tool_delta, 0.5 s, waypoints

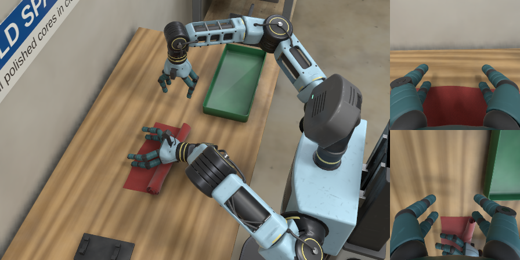R -55 1065 1018, 0 100 1, 95 0 -30, 67, tips 18 -42 131, 19 42 131, -19 42 131, -19 -41 131. L -173 1119 817, -93 21 30, 31 2 95, 96, tips 19 56 131, 19 -56 131, -19 -56 131, -19 56 131. Base. Camera 1156, 0 79 62, 100 0 0

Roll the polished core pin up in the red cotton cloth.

R499500501500499501501t500500500i500500500m500500500r500499500 L523499463499501500501t500500501i500500500m500500500r500500501 B500500500
